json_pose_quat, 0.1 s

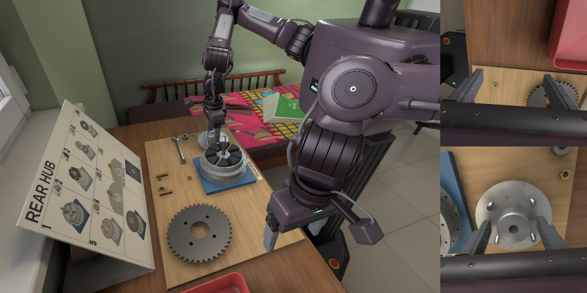R 404 -213 58, 0 0 -100, 0 -100 0, 68. L 421 297 169, 0 0 -100, 100 1 0, 89. Base. Camera 633 459 552, -28 -74 -61, -94 34 2
{"right": {"position": [0.404, -0.213, 0.058], "rotation": [0.001, 1.000, 0.001, 0.001], "gripper": 0.068}, "left": {"position": [0.421, 0.297, 0.169], "rotation": [0.000, 0.705, 0.710, 0.000], "gripper": 0.089}, "base": [0.000, 0.000, 0.000]}

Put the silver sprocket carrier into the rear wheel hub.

{"right": {"rotation": [0.000, 1.000, 0.001, 0.001], "gripper": 0.030}}
